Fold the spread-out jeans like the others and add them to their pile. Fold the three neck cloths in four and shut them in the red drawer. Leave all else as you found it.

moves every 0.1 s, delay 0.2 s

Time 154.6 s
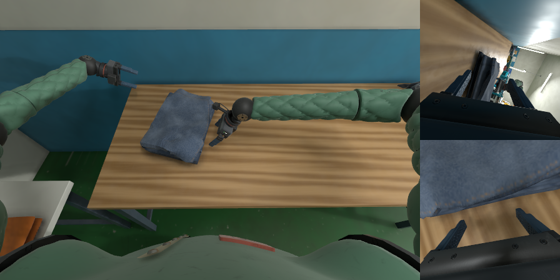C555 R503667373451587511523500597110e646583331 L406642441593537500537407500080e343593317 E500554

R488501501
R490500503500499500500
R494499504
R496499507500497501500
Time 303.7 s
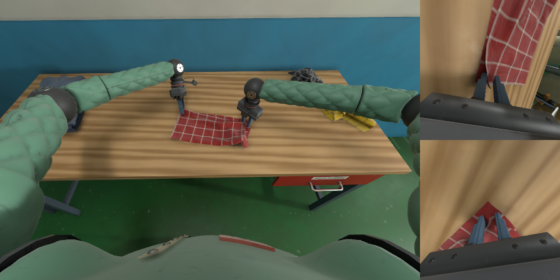C555 R544673395500600500571500430033e647585329 L463671412511583446490447416018e379595345 E500554

R499498499 L499495510
R500496499 L500489517501500500505
R501485497 L500476521
R502473495500499500500 L499467521501500500504
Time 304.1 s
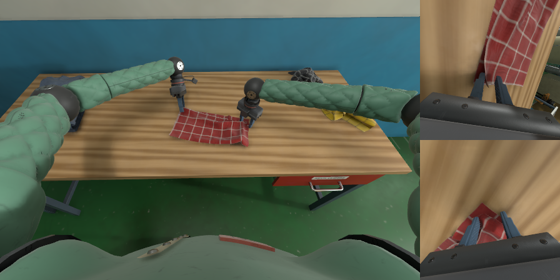C555 R544673395500600500571500430046e647585328 L463670415511583446490447416027e381594346 E500554

R503468493500493500500 L498465513504500499500e507484509
R504470493500488500500 L498469504508500499503e495485503
R505472491500484500500 L496471500511500499500e487487498
R505475489500483500500 L496473498512500499503e485489496
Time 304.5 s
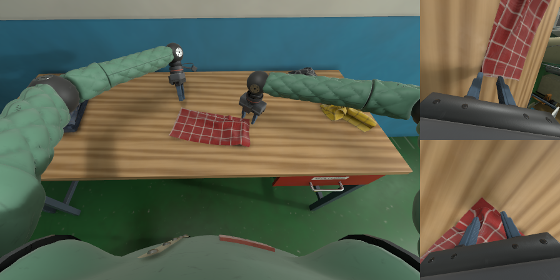C555 R545664393500600500574500433047e650581326 L463659422511585448490449415031e382588349 E500554

R507475488500482500500 L496474494512500498500e482491493
R509476486500482499500 L496476490511500498503e480492490
R510475484500482499500 L495477483512500498500e475491487
R510478483500483500500 L494480479511500499500e476494486
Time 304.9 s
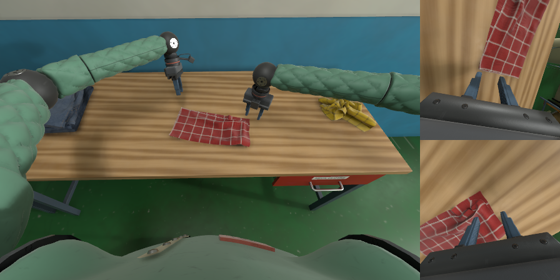C555 R549652389499600501590501457047e655575324 L461646421513593466489467406040e372582346 E500554

R506486488500490500500 L496487484506500499500
R502495495499497500500 L499494494502500499500
R499500500
R500500501500500500500
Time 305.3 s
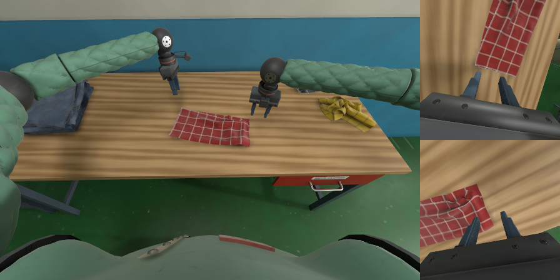C555 R553645384500600501597500475047e660569320 L460639416515596478489480403040e361578340 E500554

hold
R501498497
R509497491500497500500
R519498484501493499500
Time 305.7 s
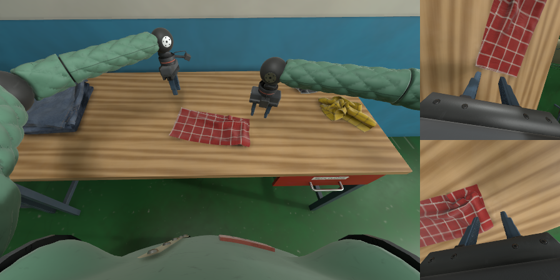C555 R553645384500600500597500475047e660569319 L460639415515596478489479403040e360578339 E500554

R531500476502489499500e521494475
R540501470502486500500e528491464
R544502468502485500500
R542503468502485499497
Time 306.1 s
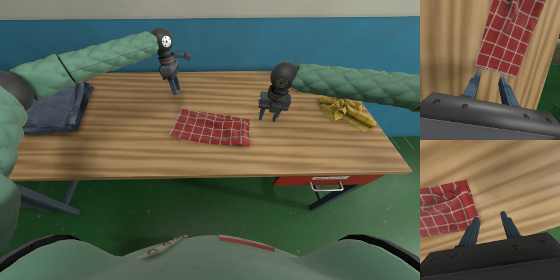C555 R563645376500600502599500488047e667567312 L460639415515596478489479403040e360578339 E500554

R540504468501484499500
R538504469501485499500
R537504470502485499500
R535505470502485499500
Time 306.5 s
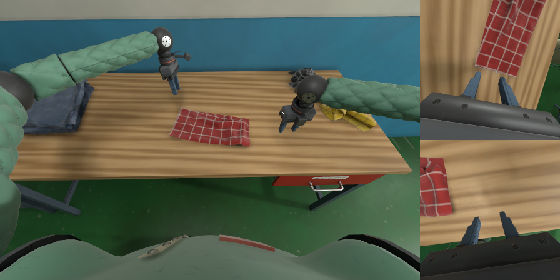C555 R581647363500600505599500511044e680564291 L460639416515596478489479403040e360578340 E500554

R533506470502485499500
R532506470502485498500
R531506472503485498497
R529507472504485498500
